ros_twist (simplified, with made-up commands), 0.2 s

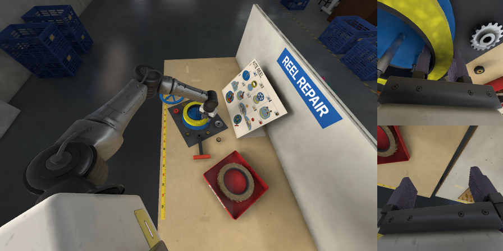R 400 -340 361, 0 0 -100, 0 -100 0, 94. L 562 332 63, 0 0 -100, 35 -94 0, 32. Head 52 60. Camera 200 52 742, 30 39 -87, 79 -61 0

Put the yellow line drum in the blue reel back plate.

right_twist: {linear: {x: 0.000, y: 0.000, z: 0.000}, angular: {x: 0.00, y: 0.00, z: 0.00}}
right_gripper: {position: 0.094}
left_twist: {linear: {x: 0.000, y: -0.001, z: -0.024}, angular: {x: 0.00, y: 0.00, z: 0.00}}
left_gripper: {position: 0.000}
head: {pan: 0.00, tilt: 0.00}
